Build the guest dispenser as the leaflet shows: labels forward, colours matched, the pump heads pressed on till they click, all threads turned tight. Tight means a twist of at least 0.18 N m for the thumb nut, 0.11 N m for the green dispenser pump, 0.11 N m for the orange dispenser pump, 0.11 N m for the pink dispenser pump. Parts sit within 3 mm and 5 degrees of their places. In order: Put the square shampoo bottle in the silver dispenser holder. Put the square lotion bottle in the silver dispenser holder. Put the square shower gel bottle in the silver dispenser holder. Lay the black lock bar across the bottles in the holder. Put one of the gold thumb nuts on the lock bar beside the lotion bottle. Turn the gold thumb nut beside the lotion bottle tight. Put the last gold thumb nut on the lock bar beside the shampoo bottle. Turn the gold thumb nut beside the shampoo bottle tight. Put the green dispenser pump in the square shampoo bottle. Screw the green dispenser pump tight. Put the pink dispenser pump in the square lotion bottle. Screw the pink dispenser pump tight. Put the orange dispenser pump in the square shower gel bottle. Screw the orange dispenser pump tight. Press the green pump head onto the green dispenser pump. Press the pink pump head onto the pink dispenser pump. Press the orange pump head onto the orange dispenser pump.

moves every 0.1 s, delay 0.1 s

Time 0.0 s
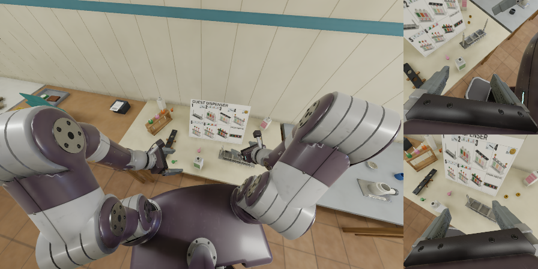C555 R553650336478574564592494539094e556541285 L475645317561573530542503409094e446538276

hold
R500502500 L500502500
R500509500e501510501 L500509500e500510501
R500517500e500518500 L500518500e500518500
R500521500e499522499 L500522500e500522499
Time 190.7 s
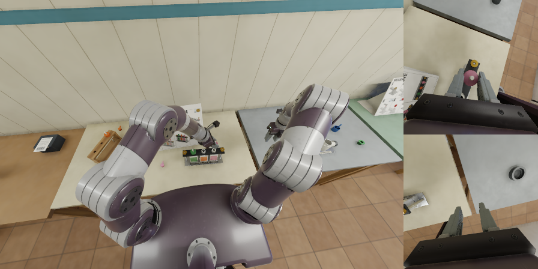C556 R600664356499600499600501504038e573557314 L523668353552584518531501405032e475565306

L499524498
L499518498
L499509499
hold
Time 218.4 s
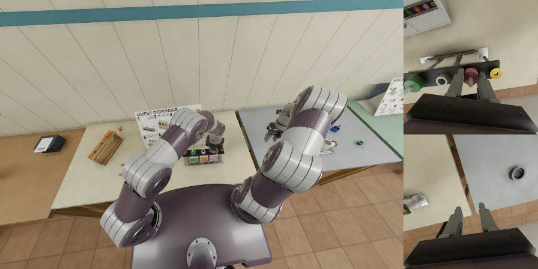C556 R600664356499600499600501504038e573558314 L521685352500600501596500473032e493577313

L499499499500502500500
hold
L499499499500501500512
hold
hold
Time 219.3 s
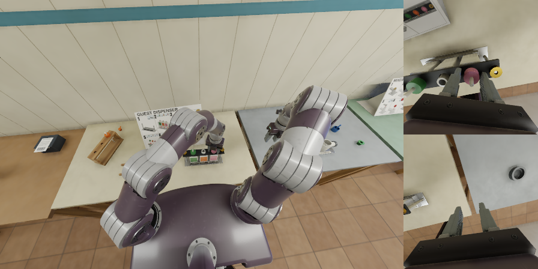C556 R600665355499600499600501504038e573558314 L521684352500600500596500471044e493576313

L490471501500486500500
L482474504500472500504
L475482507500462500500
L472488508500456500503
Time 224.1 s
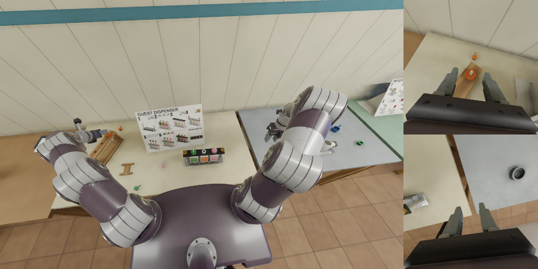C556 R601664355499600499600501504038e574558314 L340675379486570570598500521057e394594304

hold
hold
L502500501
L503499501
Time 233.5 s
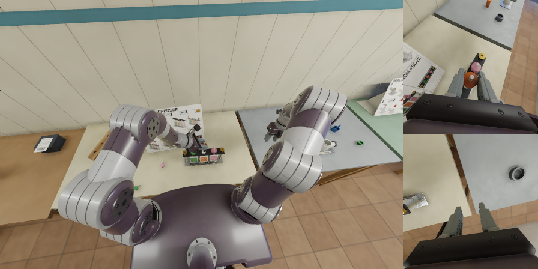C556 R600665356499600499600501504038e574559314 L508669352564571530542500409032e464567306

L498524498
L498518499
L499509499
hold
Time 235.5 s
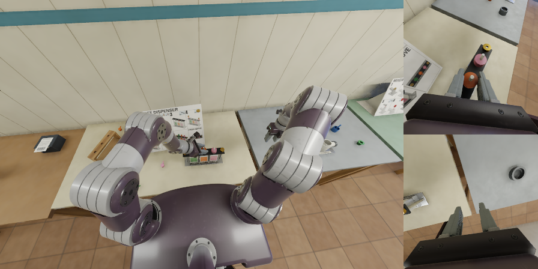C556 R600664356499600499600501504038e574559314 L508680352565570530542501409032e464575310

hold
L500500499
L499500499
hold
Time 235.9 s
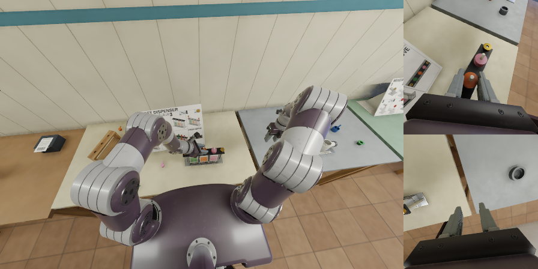C556 R600665356499600499600501504038e574559314 L508680352565570530542501409032e465576310

L498499498
L499499498
hold
L500500499
L499502499
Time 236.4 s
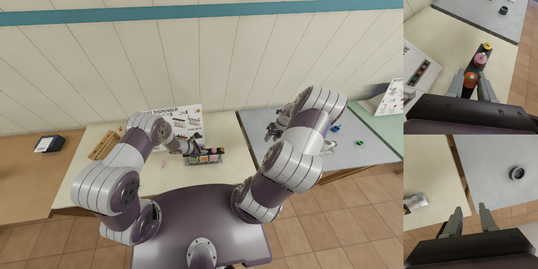C556 R600664356499600499600501504038e574559314 L508681352565570530542501409032e465576310

L499502499
L499501499
hold
hold
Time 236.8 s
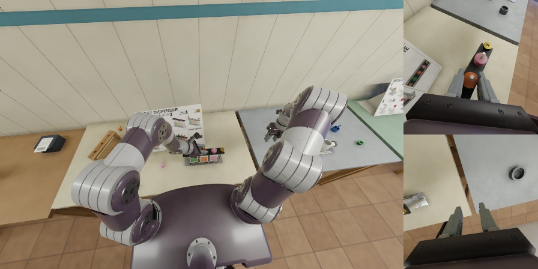C556 R600664356499600499600501504038e574559314 L508681352565570531542501409032e465576310

L499501499500500500510
hold
hold
L499499499500500500500
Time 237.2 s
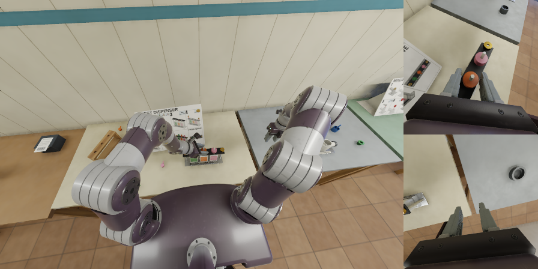C556 R600665356499600499600501504038e574559314 L508682352565570530542501409042e465577310

L499499498498502504500
L499500497496505510500
L498501497493507517500
L497501497490507523500
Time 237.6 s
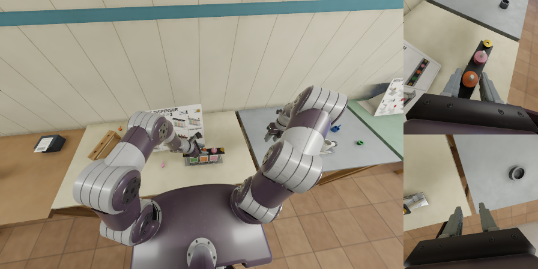C556 R600664356499600499600501504038e574559314 L508682351559577524537501407042e468573312

L496500499490505525500
L496500500493499522500
L497501500494494517500
L498501498495491514500
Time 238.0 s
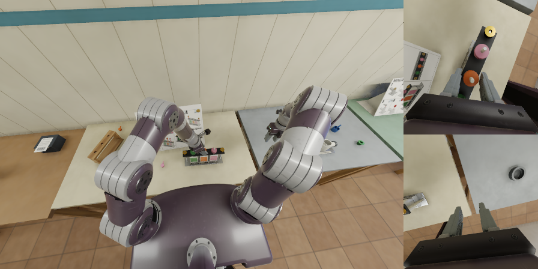C556 R600665355499600499600501504038e573559313 L507682351532594512535500406042e477566316

L498502497495491513500
L498502498493487514500
L497502498492483514500
L496501499493481513500
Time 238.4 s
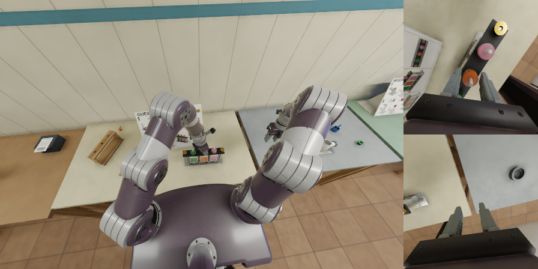C556 R600664355499600499600501504038e573558314 L507683351514599506547499412042e483565317

L497500499496481509500
L498500499498483504500
L499499499500490501500
hold
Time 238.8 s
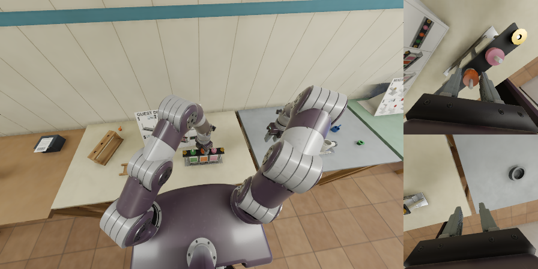C556 R600665355499600499600501504038e573558313 L506684351500600501570500429042e487568317

hold
L499500498500498500500
L499500498500497500460
L499499498500498500460
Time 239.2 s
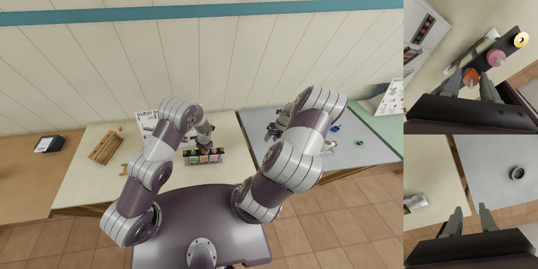C556 R600664356499600499600501504038e573558314 L506684351500600501571501430042e487568317

L499499498500499499460
hold
L499499499500504500500
L499499499500525500500
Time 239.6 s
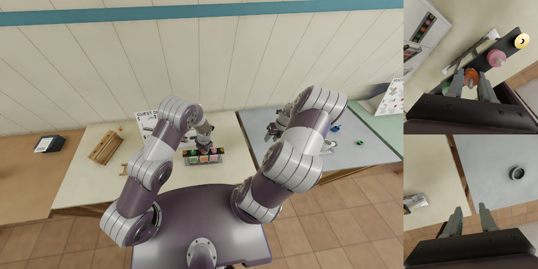C556 R600665355499600499600501504038e573558313 L506684350501600501572500431032e487568317

L500499499500547500500
L499499498500558500500
L499499498500560500500
L499499498500561499500
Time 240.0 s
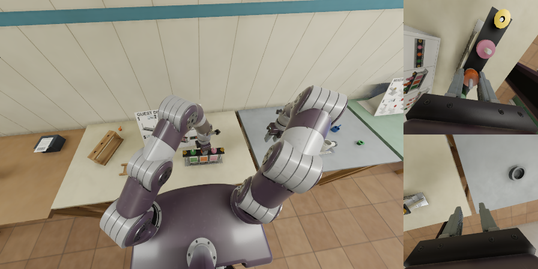C556 R600665355499600499600501504038e573558313 L506684350500600501513501401032e487568317

L499499499500561500500
L499498499500561500500
L499498499499561500500
L499498499500561500500
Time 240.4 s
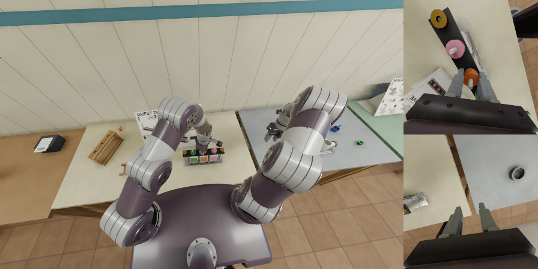C556 R600664355499600499600501504038e573558313 L506684350501600501439502421032e487568317

L499498498500561500500
L499498498500561500500
L499498498500561500500
L499498498500560500500
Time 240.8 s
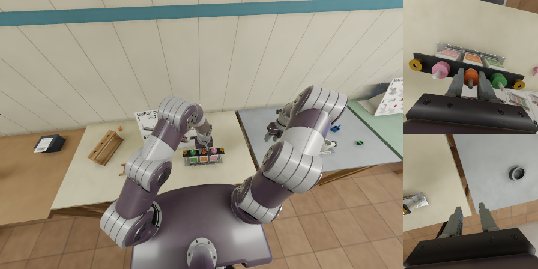C556 R600664355499600499600501504038e573558313 L506684350501600501400501499032e487568317

L499498498500561500500
L499498498500561500500
L499498498500561500500
L499498499500560500500
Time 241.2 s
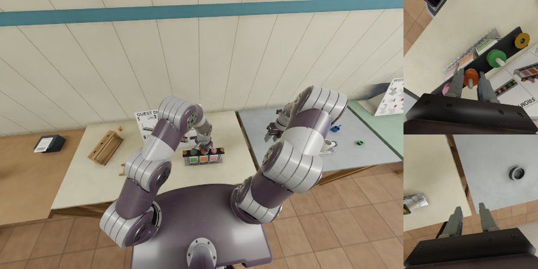C556 R600665355499600499600501504038e573558313 L506684350500600500437500577032e487568317

L499497499500560500500
L499497498500561500500
L499497498500561500500
L499497498500560500500
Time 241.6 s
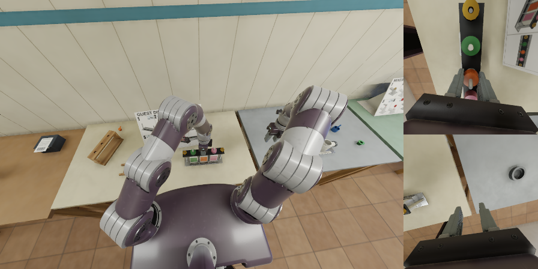C556 R600665355499600499600501504038e573558313 L506684350500600501531499595032e487569317

L499497498500561500500
L499497498500561500500
L499497498500561500500
L499497498500561500500
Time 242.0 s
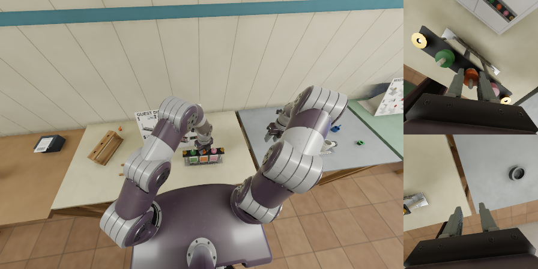C556 R600665355499600499600501504038e573558313 L506684350500600501594500535032e487569316

L499497498500557499500
L499497498500536499500
L499496498500513500500
hold
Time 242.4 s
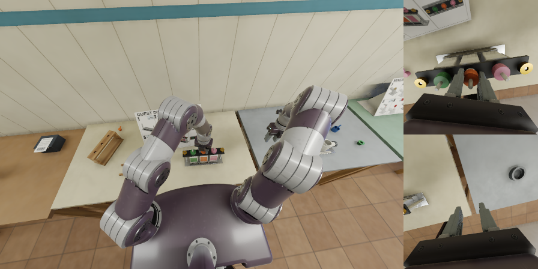C556 R600665355499600499600501504038e573558313 L506684350500600501596500472032e487569316

hold
L499496498500500500510
hold
hold
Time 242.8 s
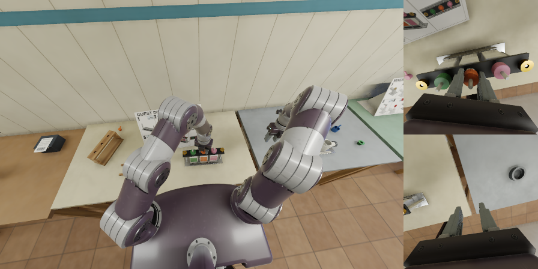C556 R600665355499600499600501504038e573558313 L506684350500600501595500470042e487568316

hold
L500500500500495500500
L499500500500475500500
L499499499500453500500
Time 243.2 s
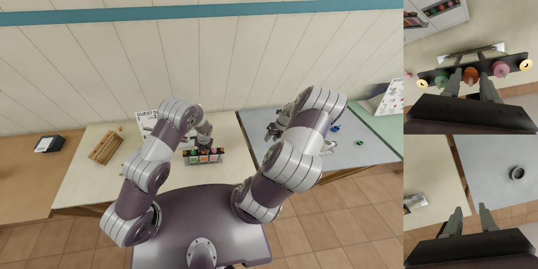C556 R600665356499600499600501504038e573559314 L506684350500600501597500477042e487568316

L499499499500441500500
L499499498500439500500
L499499498500439500500
L499499499500439500500
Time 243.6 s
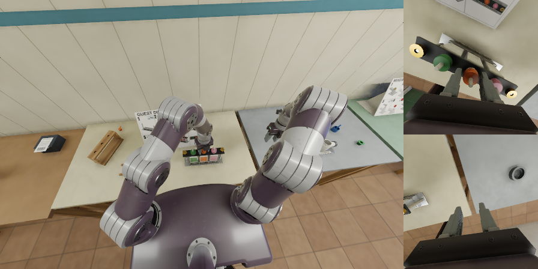C556 R600665355499600499600501504038e573558314 L506684350500600501588500548042e487568317

L499499499500439500500
L499499499500439500500
L500499499500439500500
L500499499500439500500
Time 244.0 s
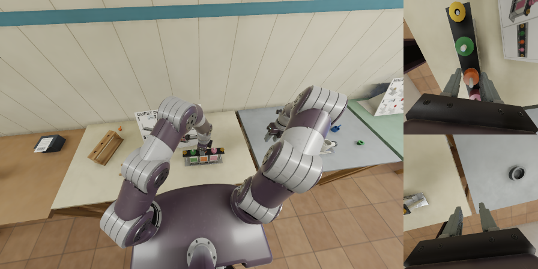C556 R600665355499600499600501504038e573559314 L506684350500600500506500600042e486569316

L499499499500440500500
L499500498500440500500
L499500498499439500500
L499499499499439500500
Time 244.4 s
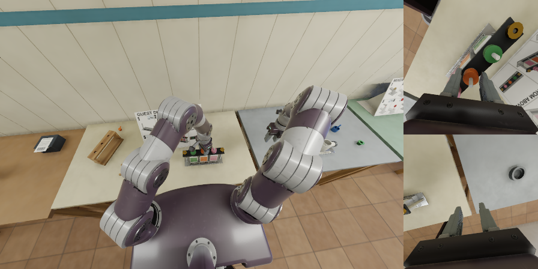C556 R600665356499600499600501504038e573559314 L506684350500600500434500575042e486569316

L499499499500439500500
L499499499500439500500
L499499499500440500500
L499499499500440500500
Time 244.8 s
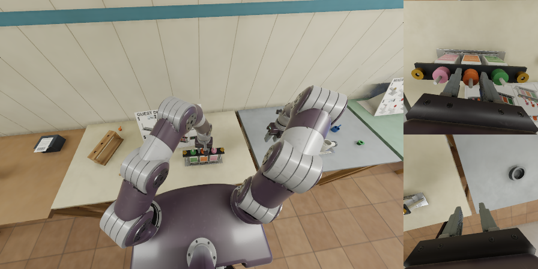C556 R600665356499600499600501504038e573559314 L506684350501600500401501483042e486569317

L499499499500439500500
L499499499500439500500
L500499499500439500500
L500499499500443500460
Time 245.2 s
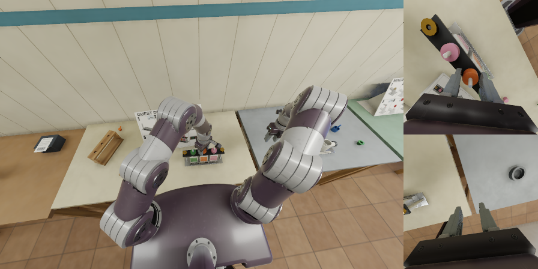C556 R600665356499600499600501504038e573559314 L506684350501600500452501413042e486569316

L499499499500464500460
L499499499501487500468
hold
L499499499500505500500
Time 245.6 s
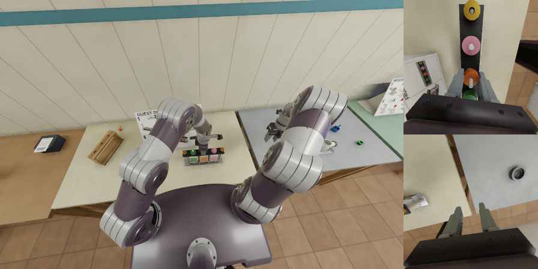C556 R600665355499600499600501504038e573558314 L506684350501600501493501400032e486569316

L499499499500525500500
L499499499501547500500
L499499499501559500500
L499499499500561500500
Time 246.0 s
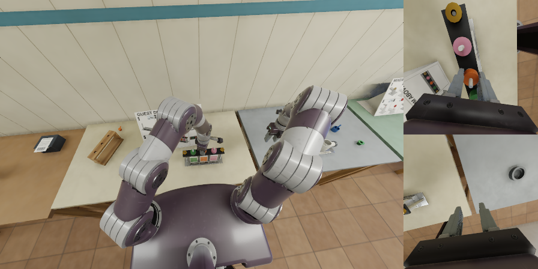C556 R600664356499600499600501504038e573558314 L506684350501600501449501414032e486569316

L499499499500561500500
L499499499500560499500
L499499499501561499500
L500499499501561499500
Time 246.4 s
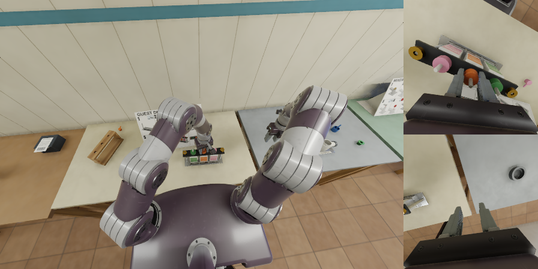C556 R600664356499600499600501504038e573559314 L506684350501600500403501476032e486569316

L500499499500561500500
L500499499500560500500
L500499499500561499500
L499499499500561499500
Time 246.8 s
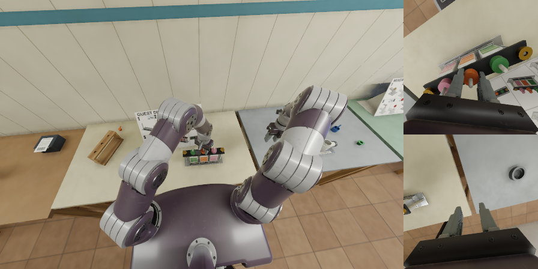C556 R600665355499600499600501504038e573559314 L506684350500600500420500561032e486569316

L499499498500561499500
L499499498500561499500
L499499498500561500500
L499499498500560500500
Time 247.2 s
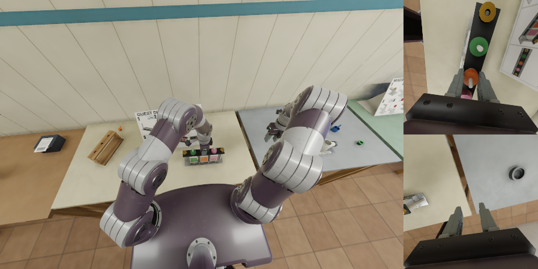C556 R600665355499600499600501504038e573558313 L506684350500600501498499600032e486569316

L499499498500560500500
L499499498499561500500
L499499498499561500500
L499499498500561500500
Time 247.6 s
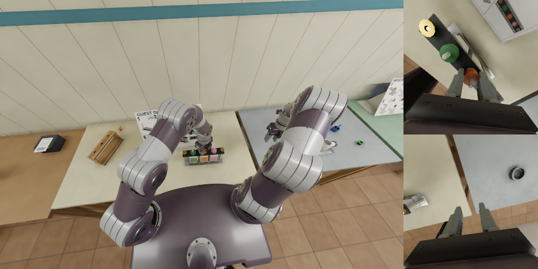C556 R600665355499600499600501504038e573558313 L506684350500600501577499564032e486569316

L499499498500561500500
L499499498500557500500
L499499498500536500500
hold
